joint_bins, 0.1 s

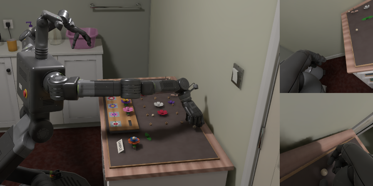R joints 101 37 -111 41 -112 79 -86, 650 -510 23, 0 0 -100, 11 -99 0, 20, tips 17 22 106, 17 71 108, 6 44 74, -10 40 66, -21 39 60. L joints 118 79 -70 123 -91 95 -137, 401 338 264, 0 0 -100, -100 0 0, 96, tips 15 12 123, 21 -106 124, 4 -106 125, -13 -107 122, -28 -104 102. Torso joints 202. Base. Camera -379 -1551 893, 50 75 -43, 84 -54 2

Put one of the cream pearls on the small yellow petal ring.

127 128 128 128 128 127 129 48 128 128 128 128 128 128 128 128 128 128 128 128 128 128 128 128 128 128 128 128 128 128 255 128 128 128 128 128 128 128 128 128 128 128 128 128 128 128 128 128 128 128
